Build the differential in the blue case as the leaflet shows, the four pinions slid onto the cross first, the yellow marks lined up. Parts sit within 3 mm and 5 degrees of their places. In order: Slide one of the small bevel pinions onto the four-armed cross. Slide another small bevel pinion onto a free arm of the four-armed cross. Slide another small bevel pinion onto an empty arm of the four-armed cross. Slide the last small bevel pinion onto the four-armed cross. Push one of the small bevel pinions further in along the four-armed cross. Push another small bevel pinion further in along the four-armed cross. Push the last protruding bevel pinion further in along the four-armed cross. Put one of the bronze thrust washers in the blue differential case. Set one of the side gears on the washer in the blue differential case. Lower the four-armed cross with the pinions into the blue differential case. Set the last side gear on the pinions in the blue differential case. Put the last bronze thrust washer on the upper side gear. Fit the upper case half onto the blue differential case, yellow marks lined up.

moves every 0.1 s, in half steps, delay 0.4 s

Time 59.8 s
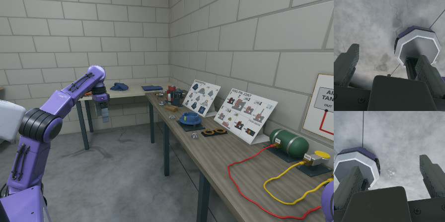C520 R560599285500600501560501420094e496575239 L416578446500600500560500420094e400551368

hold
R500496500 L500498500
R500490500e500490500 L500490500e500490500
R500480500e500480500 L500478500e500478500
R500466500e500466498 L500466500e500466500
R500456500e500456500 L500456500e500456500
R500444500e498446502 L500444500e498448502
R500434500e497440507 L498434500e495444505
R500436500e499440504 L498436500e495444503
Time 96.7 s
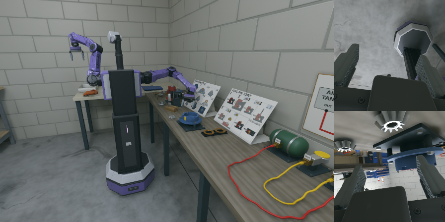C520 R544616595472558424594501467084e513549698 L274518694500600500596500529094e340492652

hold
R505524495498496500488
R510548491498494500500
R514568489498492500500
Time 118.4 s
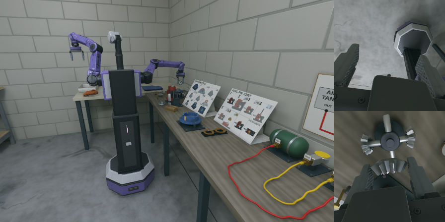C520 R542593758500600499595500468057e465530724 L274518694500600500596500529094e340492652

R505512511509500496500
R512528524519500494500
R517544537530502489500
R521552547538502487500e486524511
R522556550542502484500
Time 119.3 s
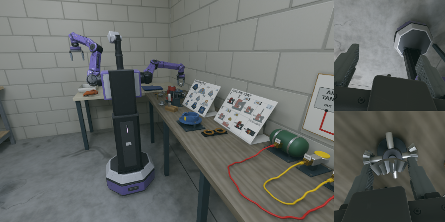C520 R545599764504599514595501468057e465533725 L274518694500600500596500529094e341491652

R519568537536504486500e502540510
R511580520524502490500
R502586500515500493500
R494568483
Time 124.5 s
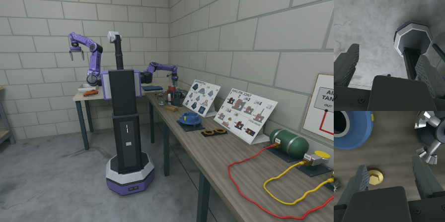C520 R526605785505600501530500405071e463539728 L274518694500600500596500529094e341491652

R455498537502544526500
R455498537502544526503
R455498539504544526500
R455498539506544525500
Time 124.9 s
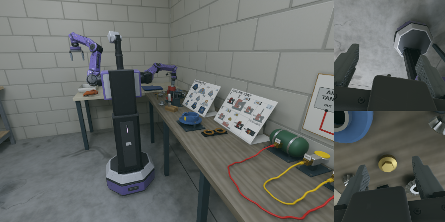C520 R519605791490599499506500400071e472541726 L274518694500600500596500529094e341491652

R456498541510544524500
R456498541510544524500e482492504
R456496543512544524500e475486506
R458496542514544524503e467480508
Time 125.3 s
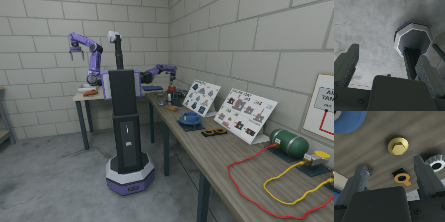C520 R511605797476597504481500402076e478545725 L274518694500600500596500529094e341491652

R460496542516544523500
R462498541515544521500
R464502541517544521500
R466508540519544518500
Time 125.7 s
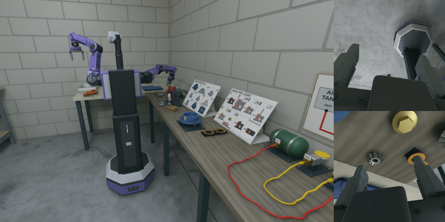C520 R504605804465592516457500410076e476545725 L274518694500600500596500529094e341491652

R470514538519544518500
R471520535520544516503
R475526532522544516500e452486505
R478530530522544514503
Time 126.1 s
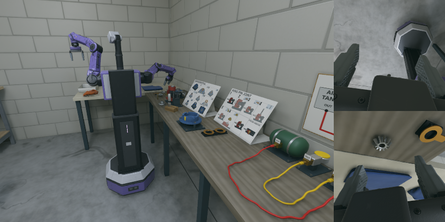C520 R497604811460585534435500424079e470540726 L274518694500600500596500529094e341492652

R480532529523544513500
R482534529523544511500
R484536528525544509500
R485536526524542507500e462508505
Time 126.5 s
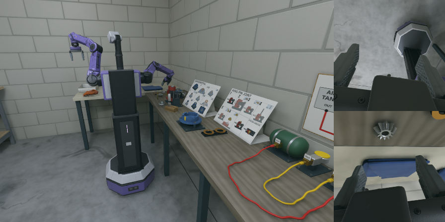C520 R492607817462576553418500442082e463536727 L274518694500600500596500529094e341491652

R488532521520536506500e464512504
R491524514515528503500
R495514507509518502500
hold
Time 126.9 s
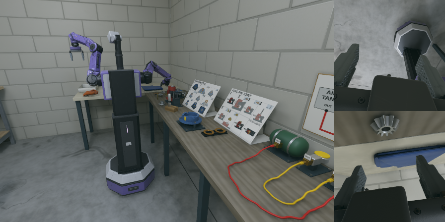C520 R489613822473565571407500464084e456536727 L274518694500600500596500529094e341491652

hold
R500500500
hold
R500500500500500500488
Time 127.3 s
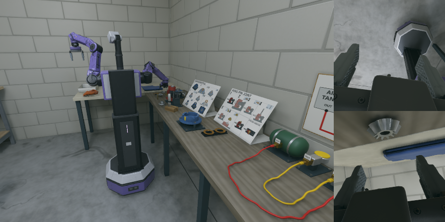C520 R487617825485558580402500481084e451537728 L274518694500600500596500529094e341491652

R499514504500504500500
R499538513500514498500
R498558517500520498500
R498568517500522498500
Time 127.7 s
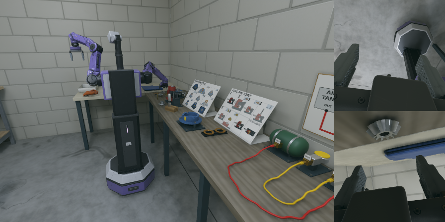C520 R487618825486557581401499483084e451538728 L274518694500600500596500529094e341491652

R497562513500516500500
R497548507500510500500e491540506
R498534502e495532505
R500524500
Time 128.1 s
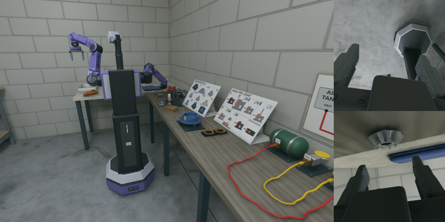C520 R487624827492557582400500490072e450541729 L274518694500600500596500529094e341491652

R500516500
hold
hold
hold
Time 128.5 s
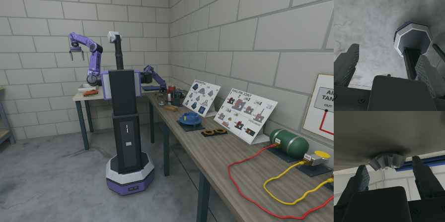C520 R487632828497558582400500496072e449548730 L274518694500600500596500529094e341491652

R500500498500500500460
R500500498500500500460
R500500500500500500460
R500500500500500500490
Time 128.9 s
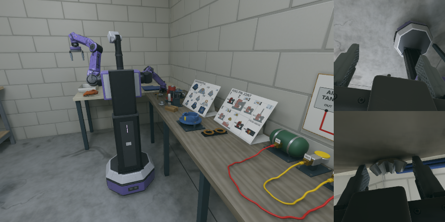C520 R487633828497557582400500496072e449550730 L274518694500600500596500529094e341491652

R500500500500500500490
R500500500500500500490
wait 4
R500468500
R503432497498502498500
R509392488492504500500e483412481
R516372472484506500500e479396472
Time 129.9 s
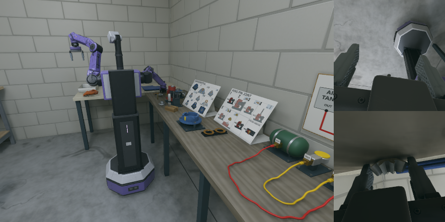C520 R487633828497557582400500496057e449550730 L274518694500600500596500529094e341491652

R524364460477510499500e482392465
R530366452473512500500e481398459
R539380444471512500500e483414461
R548396432469514501500e483430463
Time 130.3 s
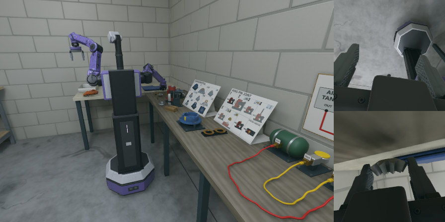C520 R488623827498559580400500497057e448543729 L274518694500600500596500529094e341491652

R555420418469514501500e489444468
R564440403469514501500e495454470
R571464389470514503500e505462476
R579482379470512503500e512468481
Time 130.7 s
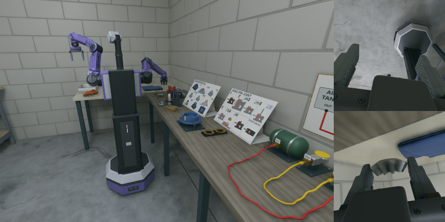C520 R492602819502570571400500503057e445526723 L274518694500600500596500529094e341491652

R584494372470512505500e519474483
R587500368470512505500e526478486
R586502366470514505500e530482489
R584502366470514505500e535486492
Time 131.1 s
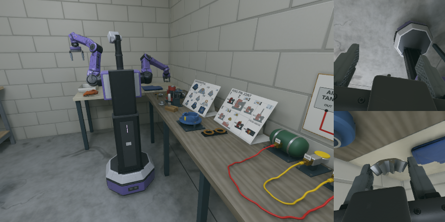C520 R503592804506581558401500510057e443517718 L274518694500600500596500529094e340492652

R584502366470514505500e538490494
R584504366469512507500e544494496
R584502366469512507500e549496497
R584502366469512507500e555500498
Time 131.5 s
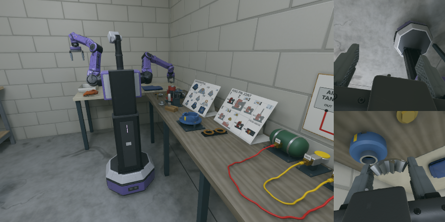C520 R517592783507590544401500517057e447513715 L274518694500600500596500529094e340492652

R584500366471512507500e557504497
R582500364471512509500e563508496
R582500364471512509500
R579500369471512509500
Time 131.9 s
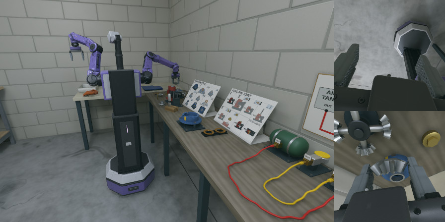C520 R531593761506596527403500523057e454511714 L274518694500600500596500529094e340491652

R569500388475510508500
R554500412480508504500
R533500445488506503500
hold
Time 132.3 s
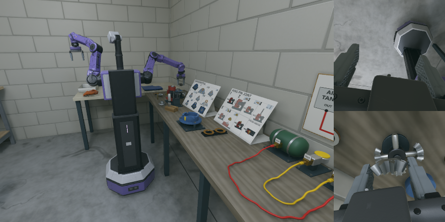C520 R544593740503599511405500530057e464512713 L274518694500600500596500529094e340492652

R504498491
R499498496498500500500
R500498498
hold
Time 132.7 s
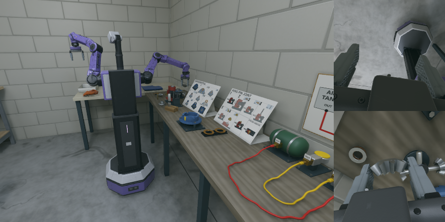C520 R553593726500600501406500534057e473514712 L274518694500600500596500529094e340492652

hold
B504500500
B516500500
B531500500
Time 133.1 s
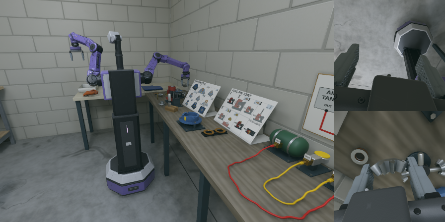C520 R553593725500600500406500534057e474514712 L274518694500600500596500529094e340492652

B545500500
B553500500
B554500500
B548500500
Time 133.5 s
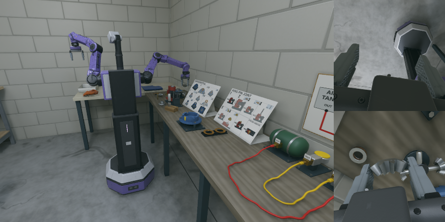C520 R552593728500600501406500534057e473514714 L273518696500600501596500529094e340492654

B537500500
B521500500
hold
hold
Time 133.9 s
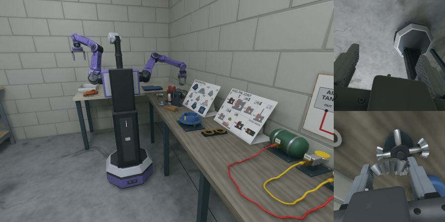C520 R545594751500600499406501534057e467514734 L266519720500600500596500529094e334492674

hold
hold
hold
hold
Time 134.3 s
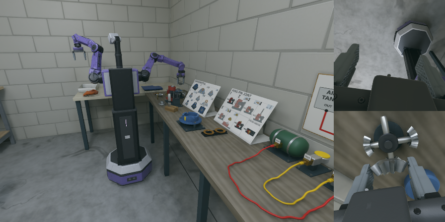C520 R543593758500600499406500534057e464514744 L264519727500600500596500529094e331492684

hold
hold
R495512485491500504500
R490526476479500507500
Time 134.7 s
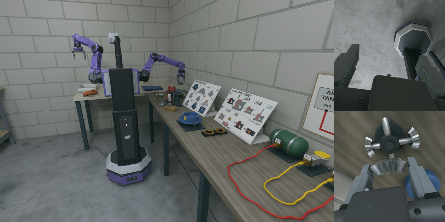C520 R544593757500600500406500534057e464514744 L264518726500600500596500529094e331492684

R485542462468500511500
R484550455462500515500
R480556447458500516500
R479556445456500516500
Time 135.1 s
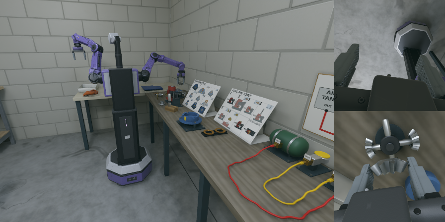C520 R543594756499600497406500534057e464514744 L264518726500600500596500529094e331492684

R479556445456500516500
R480556447457500518500
R483558451458500516500
R484564456462500515500
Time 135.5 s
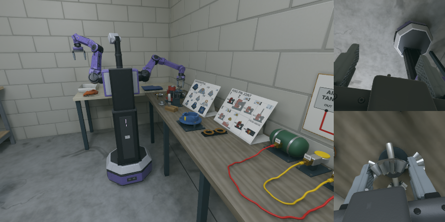C520 R540603749491597476406500534057e467520748 L264518726500600500596500529094e331492684

R492578475474500510500e524574515
R499588494485500505500
R505570513
R508542525498500500500
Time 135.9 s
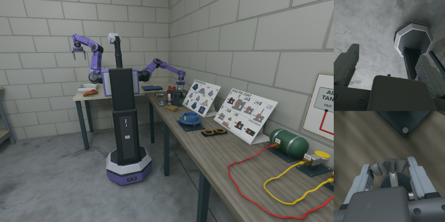C520 R537613740483587454406500534057e470530751 L264518726500600500596500529094e331492684

R509514529
R508502527
R509498523
R508498519
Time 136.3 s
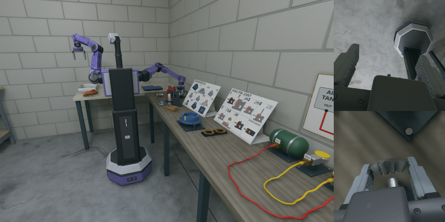C520 R537625739480581445406500534057e475542753 L264518726500600500596500529094e331492684

R505500511
hold
hold
R500500500500500500510
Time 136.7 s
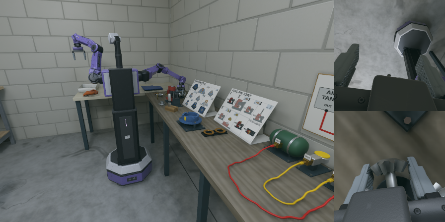C520 R539626743480581445406500534057e477544752 L264518726500600500596500529094e331492684

R500500500500500500505
hold
R500500500
R500494500
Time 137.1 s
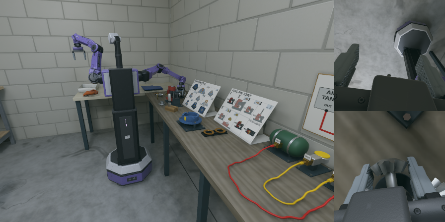C520 R539626745480581445406500534062e478545752 L264518726500600500596500529094e331492684

R500476498
R500454500
R500430502504500499500
R501412504509500496500
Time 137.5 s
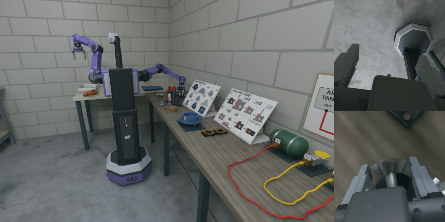C520 R539627745480581445406500534062e478545752 L264518726500600500596500529094e331492684

R502400508519500494500
R503396512528500489503
R506394517536500486500
R510398524540500485500e460418476
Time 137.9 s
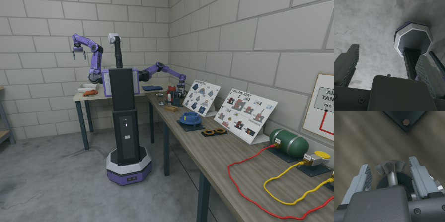C520 R539619745480582446406500534062e477541752 L264518726500600500596500529094e331492684

R516418544542500484500
R522446563542500484504
R527492574544500484500
R527528574542500484500
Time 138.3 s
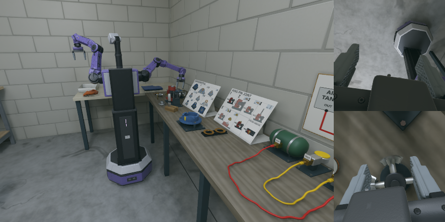C520 R540602747486591460406500534065e471528750 L264518726500600500596500529094e331492684

R521552557536500486500
R512554536528500489500
R506540517519500494500
hold
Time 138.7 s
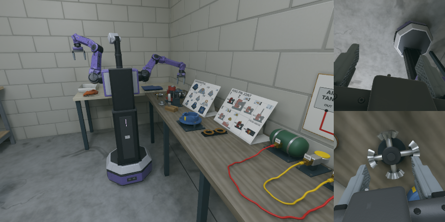C520 R543594757494599484406500534069e468519746 L264518726500600500596500529094e331492684

hold
hold
hold
R470514505500500500466
